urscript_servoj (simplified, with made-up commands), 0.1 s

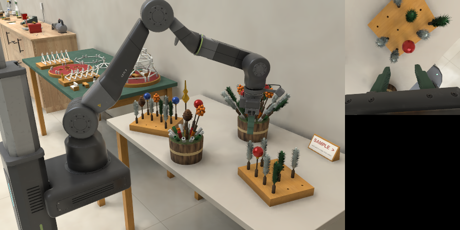R joints 27 46 65 1 70 22, 560 -324 223, 0 2 -100, -76 -65 -1, 51. Torso joints 467. Base. Camera -312 -1103 756, 52 76 -39, 82 -57 -3
servoj([0.4729, 0.8026, 1.1259, 0.0214, 1.2254, 0.3823])
rq_move(136)
set_torso([0.467])
set_base([0.000, 0.000, 0.0000])

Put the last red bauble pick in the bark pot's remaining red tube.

servoj([0.5070, 0.8699, 1.0880, 0.0049, 1.1809, 0.3853])
set_base([0.000, 0.000, 0.0001])
